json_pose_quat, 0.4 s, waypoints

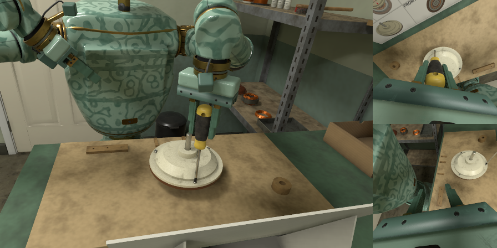R 350 -139 254, -11 69 -71, 99 16 0, 50. L 607 49 208, 0 0 -100, -75 -66 0, 33. Base. Camera 997 -196 471, -77 41 -48, 42 90 9
{"right": {"position": [0.350, -0.139, 0.254], "rotation": [0.288, -0.602, -0.703, -0.246], "gripper": 0.050}, "left": {"position": [0.607, 0.049, 0.208], "rotation": [0.001, -0.911, 0.413, -0.002], "gripper": 0.033}, "base": [0.000, 0.000, 0.000]}

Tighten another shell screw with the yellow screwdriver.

{"right": {"rotation": [0.285, -0.606, -0.703, -0.239]}, "left": {"position": [0.607, 0.049, 0.209], "rotation": [0.001, -0.915, 0.403, 0.002], "gripper": 0.023}}
